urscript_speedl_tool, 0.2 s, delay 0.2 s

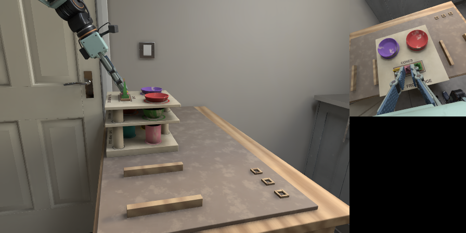R -184 139 800, 49 86 12, 24 0 -97, 19. Base. Camera 366, 1 30 95, 100 -2 0

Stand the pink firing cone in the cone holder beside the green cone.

speedl(in_tool([-0.001, 0.002, -0.086, 0.00, -0.03, 0.00]), a=5)
rq_move(220)
set_base([0.000, 0.000, 0.00])
